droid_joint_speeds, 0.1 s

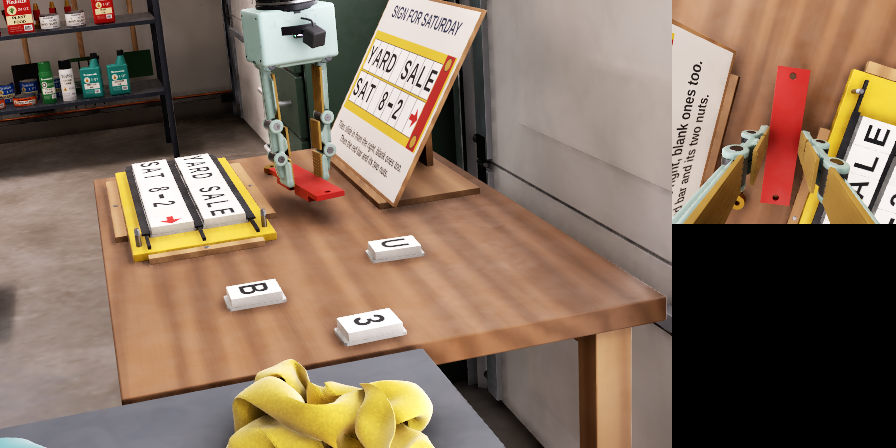R joints -10 50 89 0 40 91, 885 152 66, 1 0 -100, -99 -16 -1, 43. Torso joints 69. Camera 587 -1341 456, 21 93 -30, 96 -25 -9

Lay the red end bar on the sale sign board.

[0.07, -0.28, 0.44, -0.01, -0.11, -1.42, 0.81, 0.000]
